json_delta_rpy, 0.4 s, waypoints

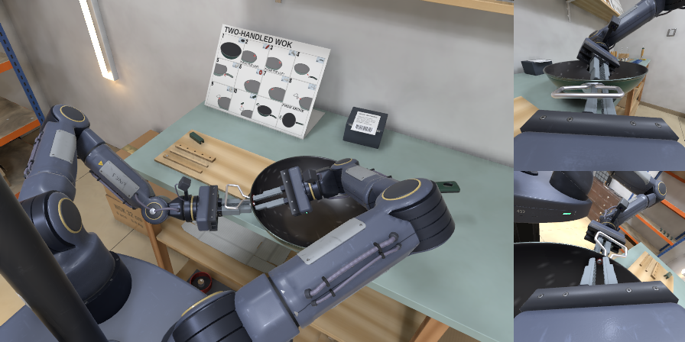R 435 -45 86, -52 78 -35, 59 63 51, 13. L 418 -18 71, 54 -84 2, -84 -54 -8, 7. Base. Camera -97 -351 746, 64 38 -67, 51 -86 0

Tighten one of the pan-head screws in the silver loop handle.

{"right": {"position": {"x": -0.3, "y": 0.4, "z": -0.3}, "rotation": {"roll": 12.4, "pitch": -21.2, "yaw": 6.6}, "grip": 0.09}, "left": {"position": {"x": 0.4, "y": -0.3, "z": 0.2}, "rotation": {"roll": -0.1, "pitch": -0.1, "yaw": 0.0}, "grip": 0.00}, "base": {"forward": 0.0, "left": 0.1, "turn_left": 0.0}}
